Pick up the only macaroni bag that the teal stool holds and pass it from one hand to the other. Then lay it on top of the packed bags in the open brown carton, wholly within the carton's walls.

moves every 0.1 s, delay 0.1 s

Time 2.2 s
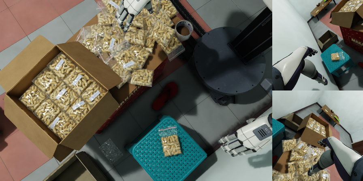C578 R501674355500600500418500442096t515488623i521606624m504606625r487607622l472604602e534664442 L580678256500600500582500558096t515512623i521394624m504394625r487393622l472396602e648695272

hold
Lt500501499i500498499
Lt500508497i500491496m500495498r500498499
Lt499515492i500484491m500490494r500492495l499495497
Lt501520487i500478485m500481487r500485490l499489492
Lt501517486m500481486r500483488l498482484
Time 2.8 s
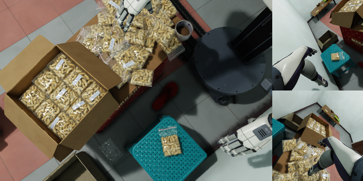C578 R501674355500600500418500442096t515488623i521606624m504606625r487607622l472604602e534664442 L580678256500600500582500558096t515519620i521389622m504389623r487391620l472395602e648695272

Lt499510491i500490490l499487487
Lt499506494i500495494m500493494r500492494
Lr500494495l499496495
Lm500499499l499497496
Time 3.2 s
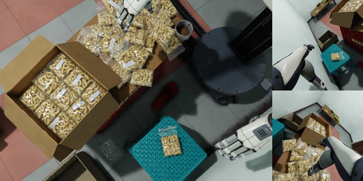C578 R501674355500600500418500442096t515488623i521606624m504606625r487607622l472604602e534664442 L580678256500600500582500558096t515536607i521371608m504371609r487374608l471380589e648695272

Rt500499499i500502499 Ll499495495
Rt500492497i500509496m500505498r500503499
Rt498485492i500514492m500514492r500510495l499505497
Rt499480487i500521486m500516489r500514491l499511492
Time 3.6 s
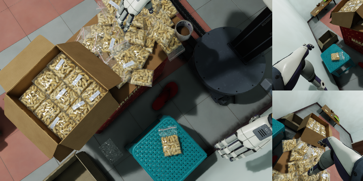C578 R501674355500600500418500442096t515486622i521606624m504607625r487607621l472604602e534664442 L580678256500600500582500558096t515536606i521370607m504369608r487369605l470376585e648695272

Rt499483487i500519485m500515488r500520485l498518484
Rt501490490m500512490r500514488l499513487
Rr500510492
Rl499504495
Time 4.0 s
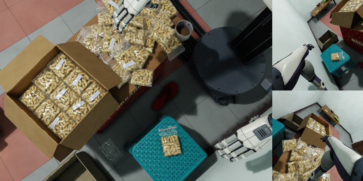C578 R501674355500600500418500442096t514465608i521628609m504626612r487627608l470620589e534664442 L580678256500600500582500558096t515536606i521370607m504369608r487369605l469375583e648695272

hold
L497504498
Rl499503496 L492511496500501500500
L484523492500503501500
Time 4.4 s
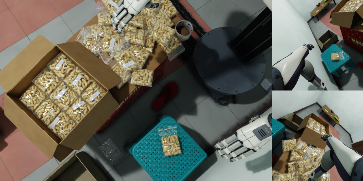C578 R501674355500600500418500442096t515464606i521630607m504630609r487631605l470622587e534664442 L579678256500600500582500558096t515536606i521370607m504369608r487369605l469375583e648695273

L476534487500505502500
L472541484501506502500
L471544483501507502500
L471545484501507502500
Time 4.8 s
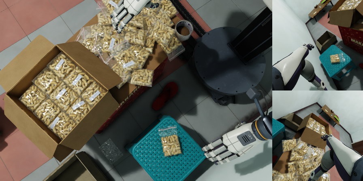C578 R501674355500600500418500442096t515464606i521630607m504630609r487631605l470623586e534664442 L571690251499600501585501553096t515536606i521370607m504369608r487369605l469375583e651698275

L471547485500507503500
L472548485500508503500
L473548485500508503500
L475548485500508503500
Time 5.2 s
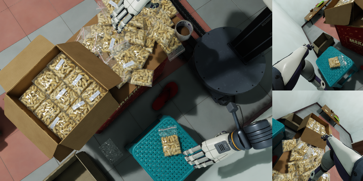C578 R501674355500600500418500442096t515464606i521630607m504630609r487631605l470623586e534664442 L560708246497600502590502544096t515536606i521370607m504369608r487369605l469375583e652699277

L475549486500507503500
L477550488501507503500
L479551489501507503500
L482552490500507503500
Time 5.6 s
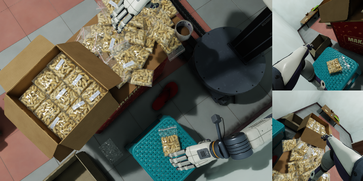C578 R501674355500600500418500442096t515464606i521630607m504630609r487631605l470623586e534664442 L550727240494600504594504535096t515536606i521370607m504369608r487369605l469375583e649698277

L484552491500506502500
L488550493500505502500
L492544495
L496534498
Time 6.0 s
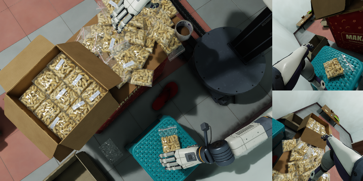C578 R501674355500600500418500442096t515464606i521630607m504630609r487631605l470623586e534664442 L544747237492600505596506527096t515536606i521370607m504369608r487369605l469375583e644697277

L498522499
L499512500
hold
hold
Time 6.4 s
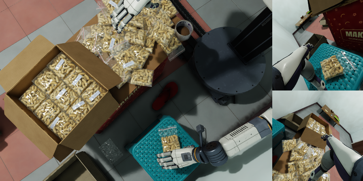C578 R501674355500600500418500442096t515464606i521630607m504630609r487631605l470623586e534664442 L543757236492600505596507526096t515536606i521370607m504369608r487369605l469375583e641696278

hold
L500508500t500495504i500507506m500507506r500507506l502505506
L499518500t500488510i500512510m500512510r500512510l502509510
L499528500i500512510m500512510r500512510
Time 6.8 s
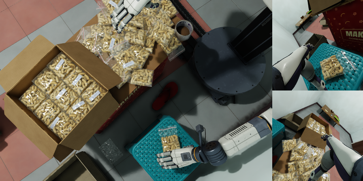C578 R501674355500600500418500442096t515464606i521630607m504630609r487631605l470623586e534664442 L543759236491600505596507526096t515534608i521373610m504373611r487373608l470378586e640696278

L499532499t500491507i500512509m500513509r500512509l501509508
L500533500t500494503i500513508m500513508r500513508l501510508
L499530500t500495502i500514507m500513506r500513506l501510508
L500522500t500496502i500514505m500513503r500514503l500511508
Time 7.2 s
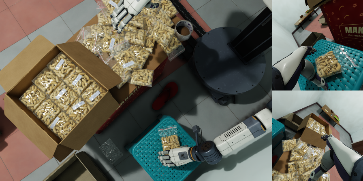C578 R501674355500600500418500442096t515464606i521630607m504630609r487631605l470623586e534664442 L542771236491599505596507526096t515522618i521389622m504389623r487389620l472390598e635694278

L500514500t500495503i500512502m500512501r500512501l500509506
L500507500t500493504i500510501m500512500r500512500l500509505
Lt500492504i500513500m500512500r500512500l501509504
Lt500488504i500513500m500512500r500512500l501510504
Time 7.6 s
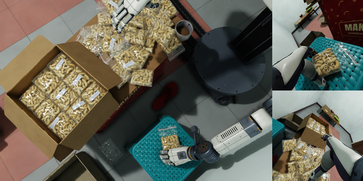C578 R501674355500600500418500442096t515464606i521630607m504630609r487631605l470623586e534664442 L542776236491599505596507526095t515515621i521405625m504405625r487405621l472401605e630691278

Lt500488502i500512500m500512500r500512500l500509503
Lt500490501i500512500m500512500r500512500l500513502
Lt500487500i500512500m500512500r500512500l500514501
Lt500487500i500512500m500512500r500512500l500512500
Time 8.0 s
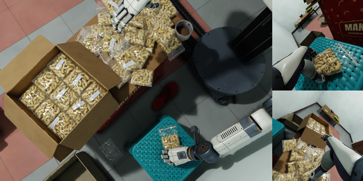C578 R501674355500600500418500442096t515464606i521630607m504630609r487631605l470623586e534664442 L542776236491600505596507526069t515504624i521420625m504419625r487420622l473416610e629691278

Lt500487500i500505500m500507500r500505500l500509500
Lt500487500i500505500m500505500r500505500l500504500
Lt500486501i500504500m500504500l500503500
Lt500486501
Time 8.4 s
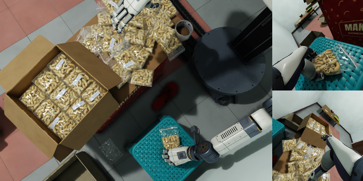C578 R501674355500600500418500442096t515464606i521630607m504630609r487631605l470623586e534664442 L542776236491600505596507526049t515491624i521427626m504427626r487429622l472427610e629691278

Lt500492500
Lt500497499i500505499m500503499r500507500l500507500
Lt500497499i500506499m500505499r500508500l500508500
Li500506499
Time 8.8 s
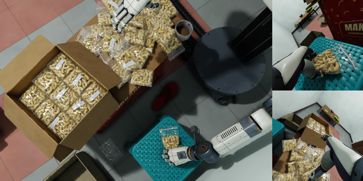C578 R501674355500600500418500442096t515464606i521630607m504630609r487631605l470623586e534664442 L542776236491600505596507526041t515486625i521429626m504430625r487433622l472431610e629691278

R500500498 L500498500
R501501490499500499500 L500493500t500495500i500501500m500499500r500498500l500498500
R501502479497499498500 L499486500500499500500i500497500m500495500r500492500l500492500
R502505464495498495500 L498473501t500495500i500495500m500494500r500490500l501489500
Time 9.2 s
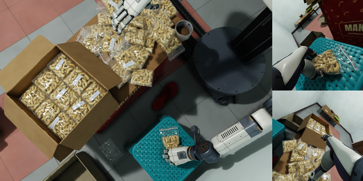C578 R501674353501600499418500442096t515464606i521630607m504630609r487631605l470623586e534664441 L542775237491600505596507526039t515485624i521431626m504432625r487435622l472434610e630692278

R502506453493497494500 L497461503502497500500t500495500i500496500m500495500r500492499l500491500
R502507446491497492500 L495449505504494501500t500495500i500498500m500497500
R502508445490497492500 L493444507507490502500t500495500r500498500e518506498
R502510445489497491500 L489442511508489503500e511504499
